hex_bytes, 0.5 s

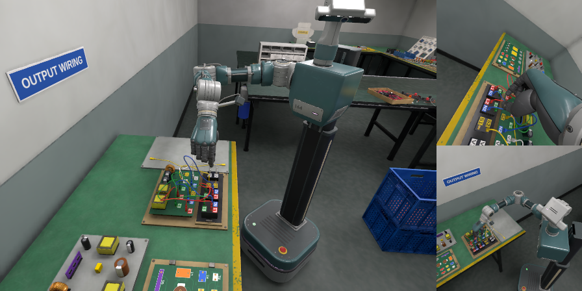R 1 443 598, 11 99 -8, -15 -6 -99, 6, tips 15 33 124, 15 61 126, 6 47 88, -11 42 81, -22 41 70. Base. Camera 1425, 3 54 84, 100 -5 0

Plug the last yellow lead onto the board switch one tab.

4EE4366F286374B772EFF8008008008008008008007FD82A80081E8317F7817831800800800
